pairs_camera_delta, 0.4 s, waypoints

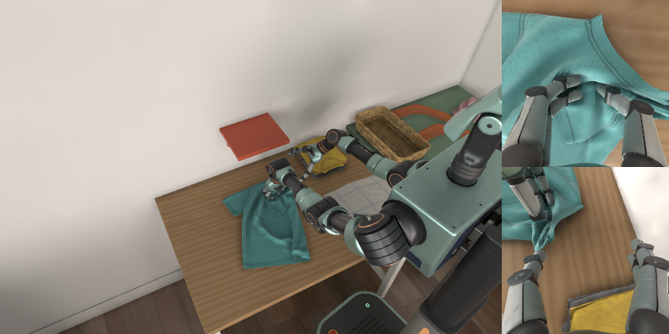R 206 -2 1646, -64 51 58, -24 -84 48, 126, tips 0 -69 147, 12 74 147, -12 74 146. L 101 121 1625, -5 50 86, 91 -34 25, 22, tips 0 26 145, 12 -15 145, -12 -12 143. Base. Camera 1297, -3 -68 -74

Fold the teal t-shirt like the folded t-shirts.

R: position x=+11 y=-5 z=-1 rotation rx=-0.9 ry=-0.5 rz=-2.0 grip=+1 thumb thumb_x=+0 thumb_y=-8 thumb_z=-3 index index_x=+0 index_y=+0 index_z=+0 middle middle_x=+0 middle_y=+0 middle_z=+0 | L: position x=-3 y=+22 z=+8 rotation rx=-1.9 ry=-1.2 rz=+0.5 grip=-15 thumb thumb_x=+0 thumb_y=-10 thumb_z=-1 index index_x=+0 index_y=+0 index_z=+0 middle middle_x=+0 middle_y=-3 middle_z=+2 | base forward=+0 left=+0 turn_left=+0.0
